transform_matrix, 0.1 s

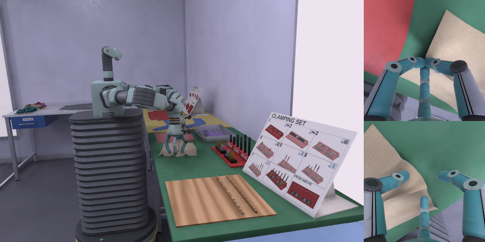R 375 -361 30, -3 -12 -99, -95 -30 6, 57, tips 0 -38 146, 31 18 146, -32 19 146. L 431 -131 45, 2 12 -99, 81 -58 -6, 2, tips 0 10 144, 7 -3 143, -8 -4 144. Base. Camera 175 -1733 486, 17 96 -20, 98 -18 -3
right matrix: 0.303 -0.953 -0.027 0.375 -0.947 -0.298 -0.122 -0.361 0.109 0.063 -0.992 0.030; gripper: 0.057; thumb: 0.000 -0.038 0.146; index: 0.031 0.018 0.146; middle: -0.032 0.019 0.146
left matrix: 0.584 0.812 0.016 0.431 0.805 -0.582 0.119 -0.131 0.106 -0.056 -0.993 0.045; gripper: 0.002; thumb: 0.000 0.010 0.144; index: 0.007 -0.003 0.143; middle: -0.008 -0.004 0.144
base: 0.000 0.000 0.000

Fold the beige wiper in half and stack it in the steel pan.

right matrix: 0.270 -0.962 -0.032 0.375 -0.957 -0.265 -0.120 -0.359 0.107 0.063 -0.992 0.025; gripper: 0.054; thumb: 0.000 -0.038 0.147; index: 0.033 0.019 0.147; middle: -0.033 0.019 0.147
left matrix: 0.584 0.811 0.017 0.430 0.805 -0.582 0.119 -0.131 0.106 -0.056 -0.993 0.045; gripper: 0.000; thumb: 0.000 0.002 0.139; index: -0.004 0.002 0.136; middle: 0.004 0.002 0.136
